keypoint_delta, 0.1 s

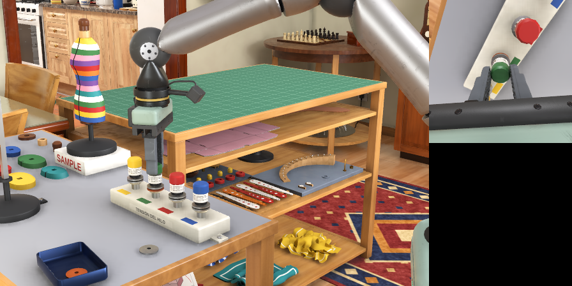R -116 369 1090, 0 100 0, -20 0 -98, 28. Base. Camera 465, 0 29 96, 100 0 0

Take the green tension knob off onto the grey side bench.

R499501500485500472515500528 B500500500
